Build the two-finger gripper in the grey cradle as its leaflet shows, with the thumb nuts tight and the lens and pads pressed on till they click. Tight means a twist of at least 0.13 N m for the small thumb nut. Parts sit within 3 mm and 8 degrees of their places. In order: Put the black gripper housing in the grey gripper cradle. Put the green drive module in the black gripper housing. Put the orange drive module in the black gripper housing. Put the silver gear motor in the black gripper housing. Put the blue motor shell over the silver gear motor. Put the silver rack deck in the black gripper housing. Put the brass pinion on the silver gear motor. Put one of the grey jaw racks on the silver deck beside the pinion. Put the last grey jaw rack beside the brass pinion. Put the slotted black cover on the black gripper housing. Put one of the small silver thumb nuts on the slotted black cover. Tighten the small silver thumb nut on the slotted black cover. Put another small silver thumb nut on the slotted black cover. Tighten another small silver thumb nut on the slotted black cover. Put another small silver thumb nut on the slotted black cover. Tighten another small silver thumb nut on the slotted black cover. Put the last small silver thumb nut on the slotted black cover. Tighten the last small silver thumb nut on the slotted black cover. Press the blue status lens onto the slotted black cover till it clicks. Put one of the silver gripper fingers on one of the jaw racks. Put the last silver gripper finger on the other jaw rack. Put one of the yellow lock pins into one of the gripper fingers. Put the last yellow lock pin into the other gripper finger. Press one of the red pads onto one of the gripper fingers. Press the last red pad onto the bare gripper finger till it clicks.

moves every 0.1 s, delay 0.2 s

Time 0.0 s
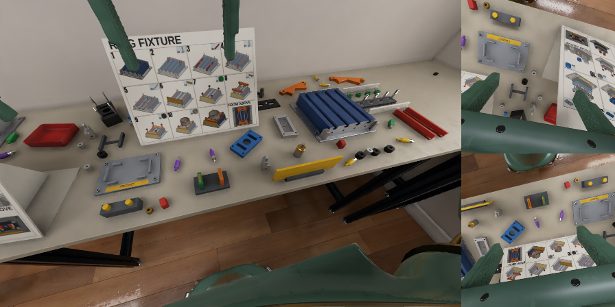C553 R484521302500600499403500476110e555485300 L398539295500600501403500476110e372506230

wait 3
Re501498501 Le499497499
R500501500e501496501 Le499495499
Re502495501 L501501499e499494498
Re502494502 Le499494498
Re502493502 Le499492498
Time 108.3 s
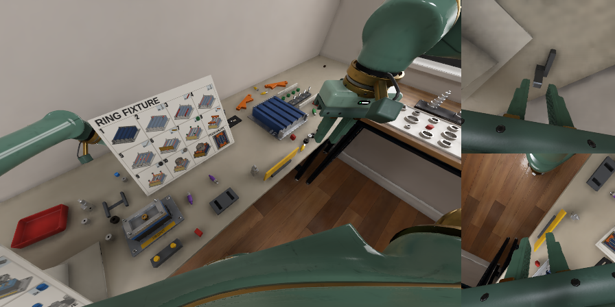C553 R555566309500600500400500506024e623520285 L390623354513591540405500531026e380555262

L501500501
hold
hold
L500499500
hold
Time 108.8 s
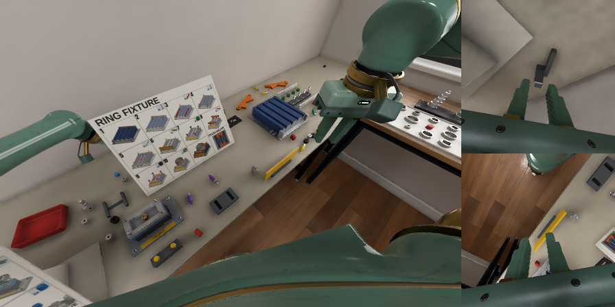C553 R555566309500600500400500506024e623520285 L390623355513591540405500531026e380555262

hold
Le499492502
L501500499e499486504
Le500484505
Le501485505
L500500499e501485505
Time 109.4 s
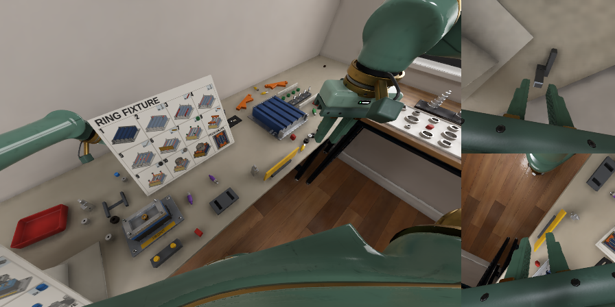C553 R555566309500600500400500506024e623520285 L391623355513591540405500531026e380552263

Le502486506
hold
hold
hold
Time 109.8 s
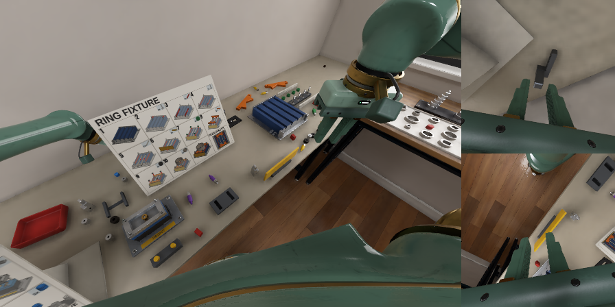C553 R555566309500600500400500506024e623520285 L390623355513591541405500531026e381546265

hold
L500507504
L500514509499500499500
L501517510
L502516507
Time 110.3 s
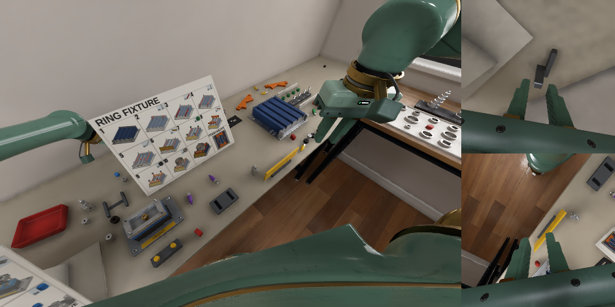C553 R555566309500600500400500506024e623520285 L390624356513591540405500531026e382547267

L502509503
hold
hold
L500499500501500500474
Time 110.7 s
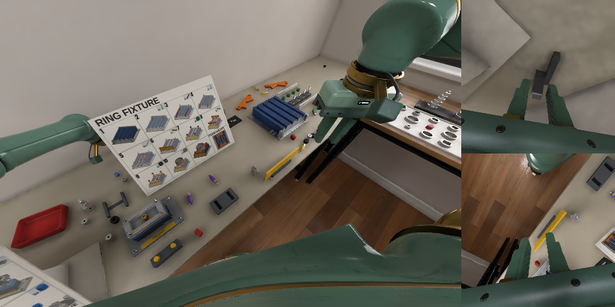C553 R555566309500600500400500506024e623520285 L391631359514591539405501531026e387552270

hold
hold
hold
L500500500
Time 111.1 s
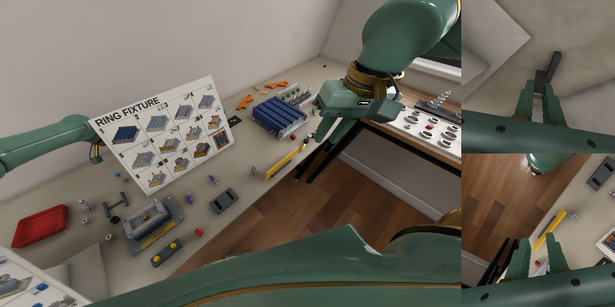C553 R555566309500600500400500506024e623520285 L391631359514591540405501531014e386552270

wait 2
L498485498
L496470496499501500500
L492457492499502501500
L488452486500503501500e481469483
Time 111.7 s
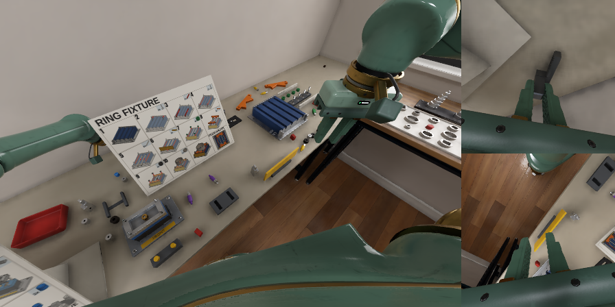C553 R555566309500600500400500506024e623520285 L391628359514591540405501531014e385551269

L484452480499504500500e480471477
L481456475498506500500
L479466466498511502500
L483476458497515502500
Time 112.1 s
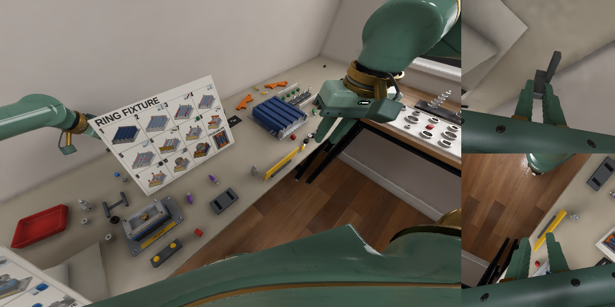C553 R555566309500600500400500506024e623520285 L386609353514591539406500534014e377539262

L501484456497517502500
L522489458498517501500
L536492461498517501500e491493476
L542493463497517501500
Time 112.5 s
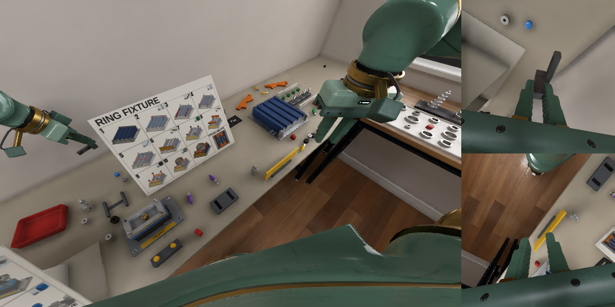C553 R555566309500600500400500506024e623520285 L381598337518593533415498552014e369534247

L545494465497516501500
L546495467498516500500
L549496474498517500500
L553498484498517499500
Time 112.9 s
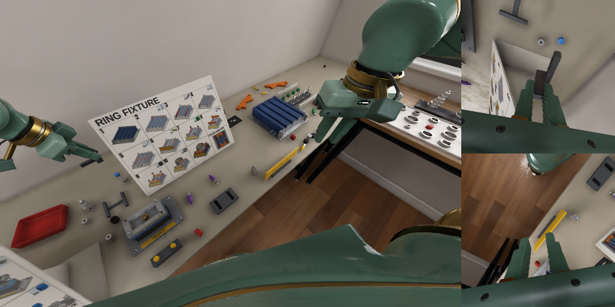C553 R555566309500600500400500506024e623520285 L397596321523594525430499571014e366532238

L555500495499517499500e510495528
L555502502499516498500e513495534
L555502504499516498500
L555502505500516498500
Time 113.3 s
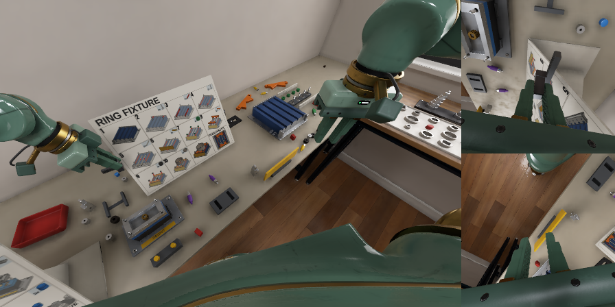C553 R555566309500600500400500506024e623520285 L419595314528595516449500586014e367531243

L554501507500515498500
L554502508500515498500
L554501509501515497500
L553501511501515497500e532505536
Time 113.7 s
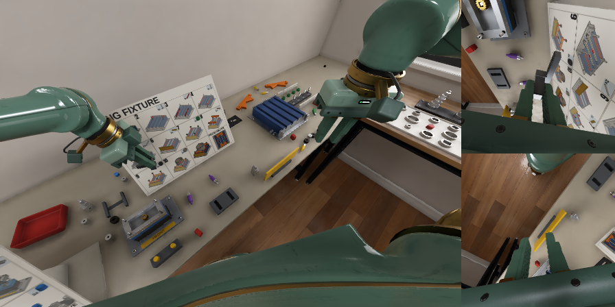C553 R555566309500600500400500506024e623520285 L444596316533594508471502596014e376530260

L552500512501515497500e535504534
L549500512501514497500e534506529
L540499510501511497500e529508522
L529500507501508497500e522506515
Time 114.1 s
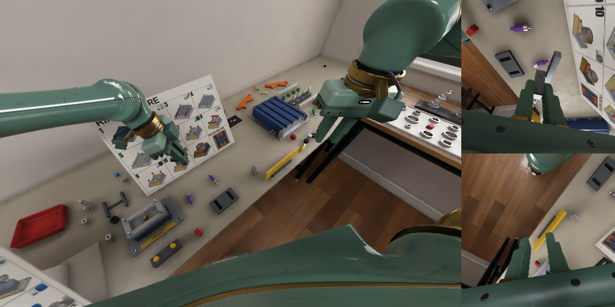C553 R555566309500600500400500506024e623520285 L467597320537593500494503600014e391532276

L516499503501505498500e511503507
L505499501
hold
hold
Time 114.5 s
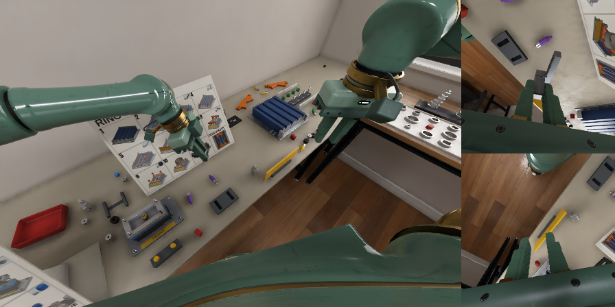C553 R555566309500600500400500506024e623520285 L480597323540592495507502600014e401535283

hold
B500498505
B500496514
B499493525
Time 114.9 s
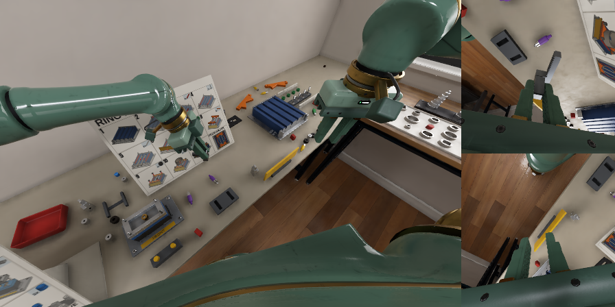C553 R555566309500600500400500506024e623520285 L480597324540591496508501600014e401535283

B498489536
B498486545
B499484554
B499482561
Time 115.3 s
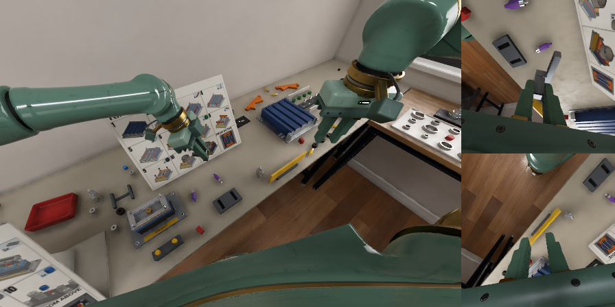C553 R555566309500600500400500506024e623520283 L480597324540591496508501600014e401535285

B498479568
B498478573
B498477576
B498476578
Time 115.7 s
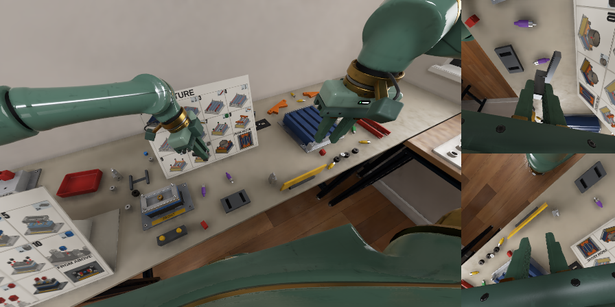C553 R555566309500600500400500506024e624520281 L480597324540591496508502600014e402535286

B498476579
B498477577
B498477575
B498478572
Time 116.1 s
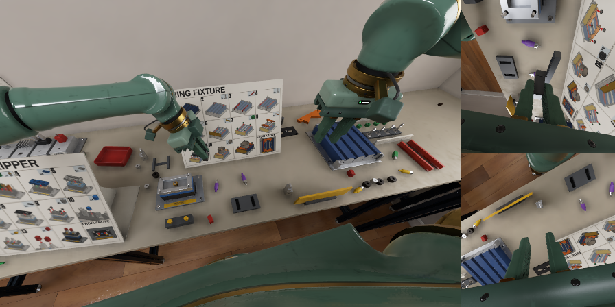C553 R555566309500600500400500506024e623520281 L480597324540591496508502600014e401535286

B498480566
B498483559
B499485552
B499487543
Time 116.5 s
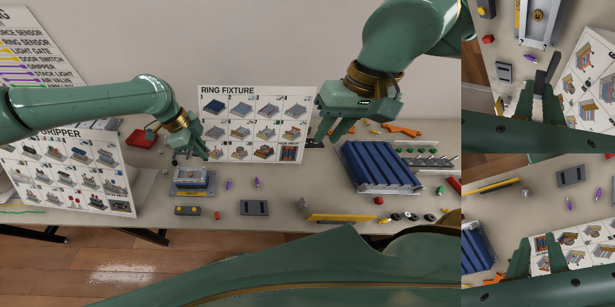C553 R555566309500600500400500506024e623520282 L480597324540591496508501600014e401535285

B499490533
B499493523
B499496512
hold
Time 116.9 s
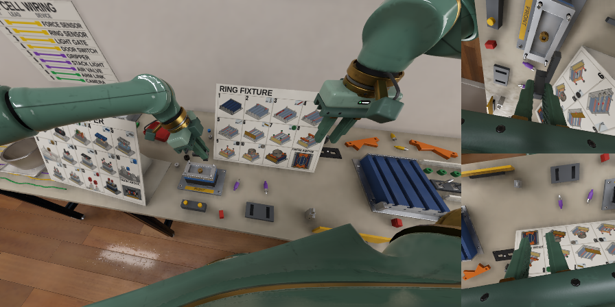C553 R555566309500600500400500506024e623520284 L480597324540591496508502600014e401535284

hold
hold
L500509498500503499500
L500518496501507498500
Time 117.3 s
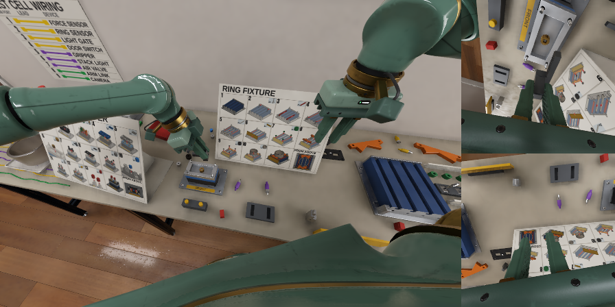C553 R555566309500600500400500506024e623520285 L480597324540591496508502600014e401535283

L500521496501508498500
L499518497501506498500
L500510498
L500502499501501500500
